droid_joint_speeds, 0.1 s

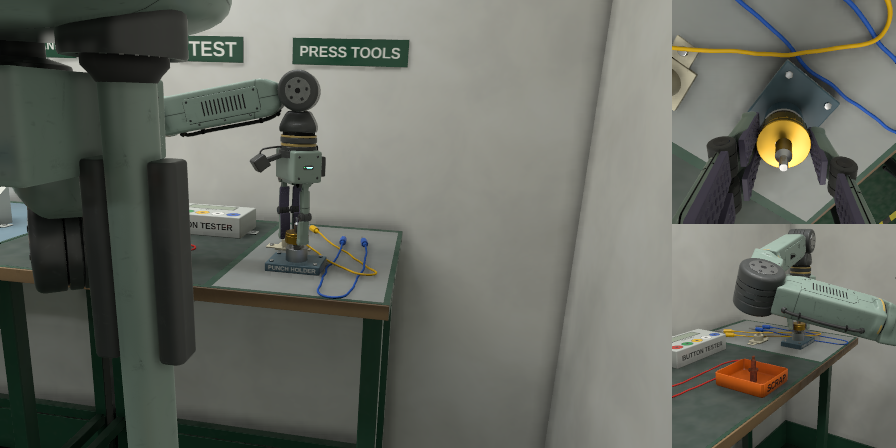R joints -38 101 69 116 70 103 150, 599 -149 69, 0 0 -100, -79 -62 0, 40. Torso joints 522. Camera -274 -361 301, 96 15 -23, 17 -99 4

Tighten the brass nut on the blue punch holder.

[0.01, 0.02, 0.02, -0.03, -0.02, 0.01, -0.02, 0.58, 0.000]
